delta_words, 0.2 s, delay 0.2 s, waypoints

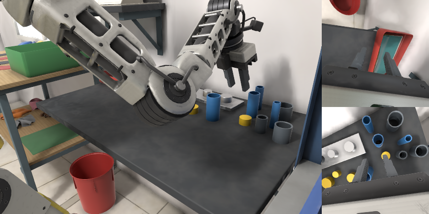R 204 224 636, 31 93 22, 58 0 -81, 37. L -301 229 984, 33 88 34, 62 -47 63, 45. Base. Camera 335, -2 41 91, 100 4 0

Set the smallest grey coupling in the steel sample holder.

R right 19 down 1 near 39 cw 1 L tipaway 0 B500500500
